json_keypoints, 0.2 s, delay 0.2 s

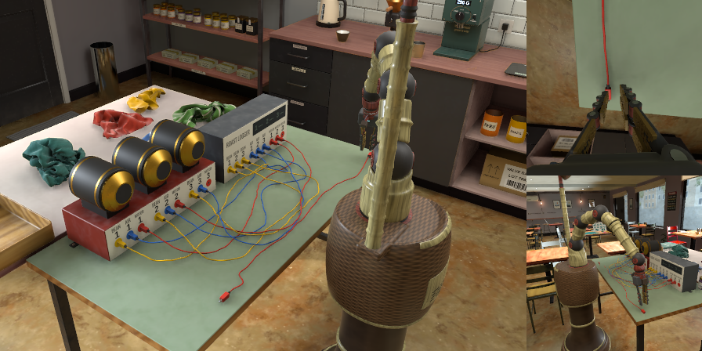R 398 -587 64, 5 -16 -99, 97 24 1, 24. Base. Camera -507 1333 1135, 53 -68 -51, -78 -62 1
{"arm": {"points": [391.9, -567.4, 182.3, 376.5, -592.2, 63.8, 418.7, -581.6, 64.1]}, "base": [0.0, 0.0, 0.000]}

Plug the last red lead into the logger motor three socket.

{"arm": {"points": [385.7, -574.6, 164.7, 367.1, -598.6, 46.6, 410.2, -592.4, 46.5]}}
